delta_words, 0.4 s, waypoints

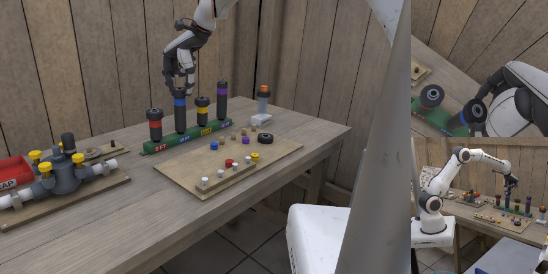R -83 249 938, 0 100 0, -69 0 72, 27, tips 15 33 177, 27 100 178, 9 63 99, -14 59 88, -31 58 79. Base. Camera 1218, 0 41 91, 100 -1 0

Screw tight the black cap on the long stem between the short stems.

R up 1 near 1 tipaway 0 open 6t509495500i493505500m500500500r500500500l500500500 B500500500
